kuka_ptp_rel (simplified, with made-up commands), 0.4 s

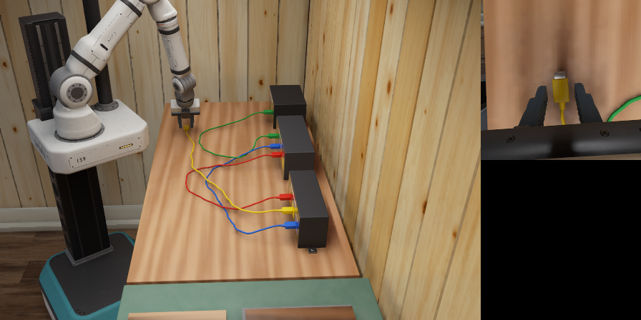R joints -89 41 127 78 18 -140, 3 437 24, -30 14 -94, 46 89 -1, 35. Torso joints 539. Base. Camera 1619 -412 935, -71 49 -51, 57 82 0

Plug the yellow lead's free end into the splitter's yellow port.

PTP_REL {A1 0.08, A2 0.77, A3 -0.15, A4 1.67, A5 -0.09, A6 -1.86}
